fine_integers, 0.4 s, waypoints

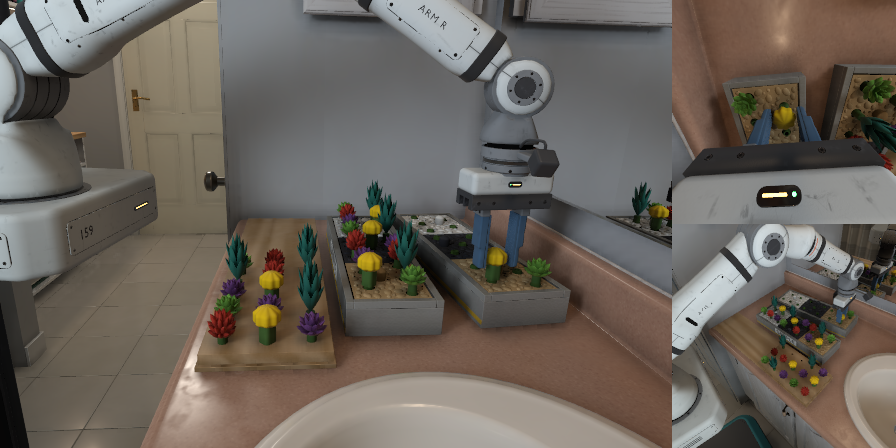R 744 -16 84, 0 1 -100, -96 -27 0, 36. Base. Camera 577 -630 302, -8 96 -28, 100 9 2
74359,-1572,8380,-24984,18977,47,3558,0,0,0

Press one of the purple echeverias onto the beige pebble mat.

74254,-1567,9899,-25127,18789,79,3960,-13,-1,-8
